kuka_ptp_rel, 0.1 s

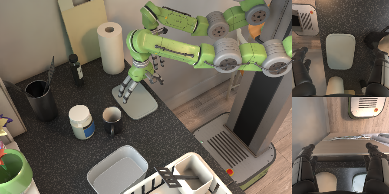R joints 28 -37 90 60 119 149 0, 389 -365 38, 0 0 -100, 0 100 0, 126, tips 18 -74 147, 18 74 147, -18 74 147, -18 -74 147. L joints -35 52 29 27 127 138 -18, 579 -151 122, 0 0 -100, 100 0 0, 126, tips 18 87 139, 18 -87 138, -18 -87 138, -18 87 139. Torso joints 722. Camera 1007 531 1056, -35 -53 -77, -83 55 0

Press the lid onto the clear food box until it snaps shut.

R: PTP_REL {A1 -0.06, A2 0.02, A3 -0.30, A4 0.39, A5 -0.19, A6 0.23, A7 -0.13}
L: PTP_REL {A1 -0.04, A2 -0.04, A3 -0.15, A4 0.38, A5 -0.25, A6 0.33, A7 -0.20}
SET_torso({t1 -3.3})
